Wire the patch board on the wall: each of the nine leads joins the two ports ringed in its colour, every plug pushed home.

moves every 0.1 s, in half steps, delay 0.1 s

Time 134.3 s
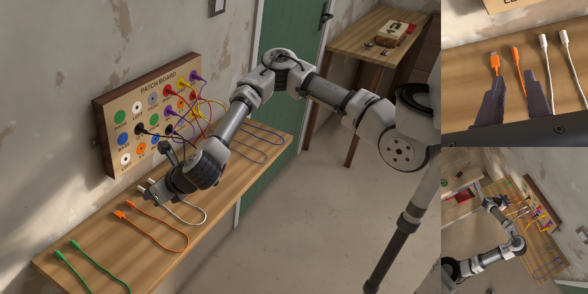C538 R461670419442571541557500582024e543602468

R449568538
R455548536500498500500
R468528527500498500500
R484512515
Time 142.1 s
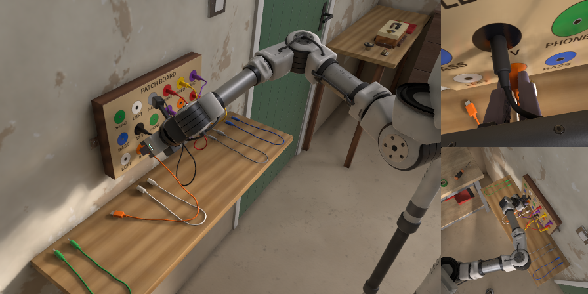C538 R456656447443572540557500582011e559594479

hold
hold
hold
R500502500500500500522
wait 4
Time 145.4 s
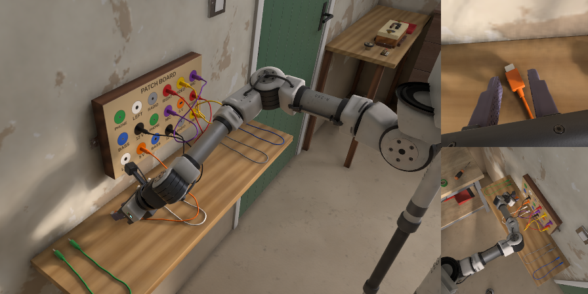C538 R440689420436572528540500592033e538613463

R498508499
hold
R500504500
hold
R500504500499500497467
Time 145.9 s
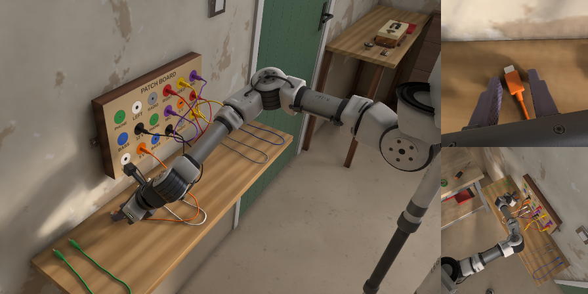C538 R439691421435571525536500593033e539614463

hold
R500504500500500500500
hold
hold
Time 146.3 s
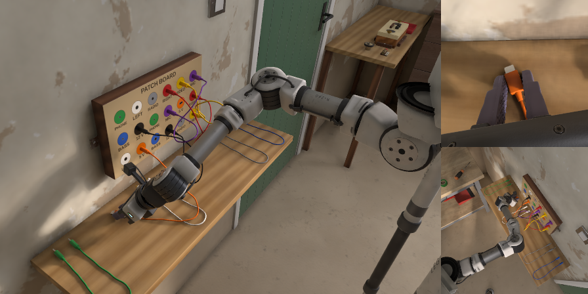C538 R440691421435571525536500593017e539614463

hold
R501500498
R503490497
R509480495
R514470493
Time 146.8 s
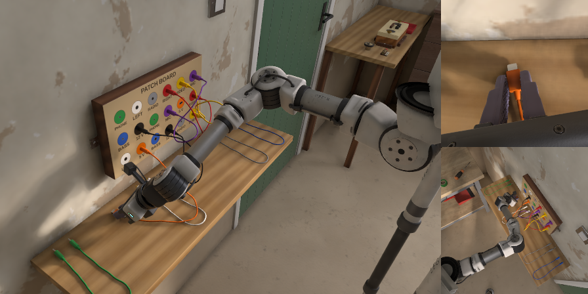C538 R440690421435572525536500593016e539613464

R519470493
R518478495
R511488496
R505496498
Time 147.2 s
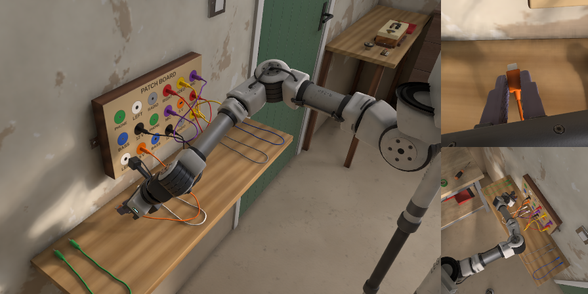C538 R444684419435572525536500593016e540609465

hold
hold
hold
R508476497500502500500
R519448493
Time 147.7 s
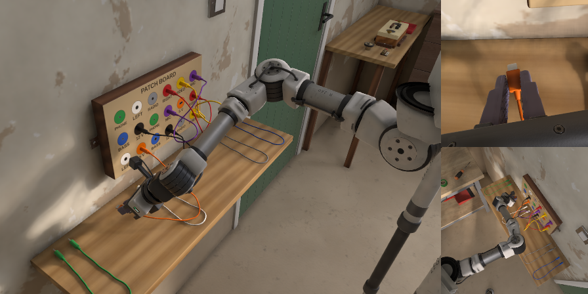C538 R444684419435572525536500593016e540609466

R528424493500504500500
R532410497500506500500e520448514
R537404501501508498500e526448516
R540404505501508498500e527442513
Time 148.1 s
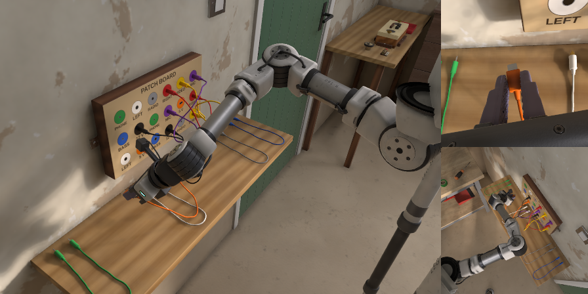C538 R451666418436572527539500592016e544600468

R542406508500508500500
R545408516500508500500
R548412524498510499500
R548416529499510497500e546470525
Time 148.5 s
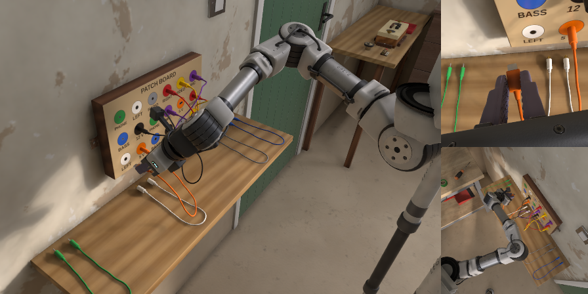C538 R461646421438572531545500590016e551587471

R552420535501510498500e548490531
R555424543500510500500e555486529
R560432552500510500500e563496535
R564440558499508497500e566510539
